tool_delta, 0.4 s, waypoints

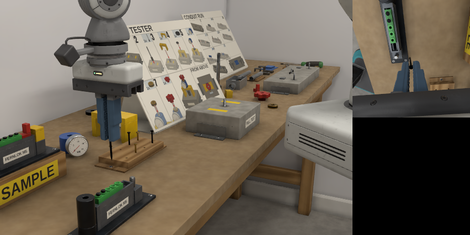R -111 236 717, 1 100 1, -89 0 47, 6. Camera 362, 0 28 96, 100 0 0

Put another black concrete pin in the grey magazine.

R556466506500500500494
